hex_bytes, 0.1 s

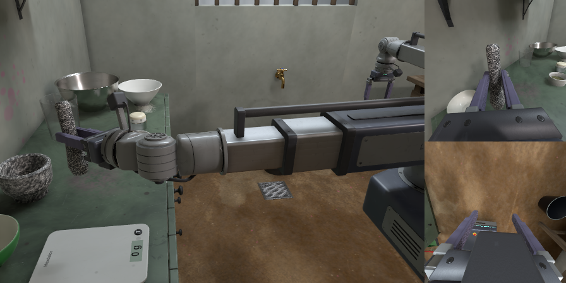R 696 500 1346, 0 100 0, 99 0 13, 80. L -275 292 594, -81 12 58, 59 6 81, 26. Camera 1365, 0 46 89, 100 -1 0

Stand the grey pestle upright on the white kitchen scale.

80080080080080080000088C74F74789C89B7CCFFF
